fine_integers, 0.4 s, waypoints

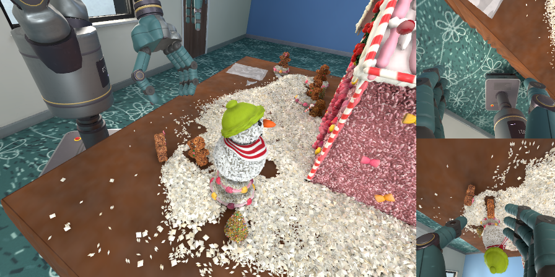R 527 -539 989, 19 -38 -91, 88 47 0, 99, tips 0 -65 232, 37 62 235, 0 62 234, -37 62 234. L 715 266 1084, 0 0 -100, 0 -100 0, 202, tips 0 120 232, 37 -117 234, 0 -117 234, -37 -117 234. Camera 529 -1197 1307, 17 76 -62, 98 -17 6
52746,-53915,98927,14201,23554,-3228,9870,0,-6481,23190,3685,6220,23455,0,6219,23437,-3685,6239,23450,71515,26604,108368,-31404,-15,33,20170,0,11954,23181,3685,-11687,23449,0,-11687,23449,-3685,-11687,23449

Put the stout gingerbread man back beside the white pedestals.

done
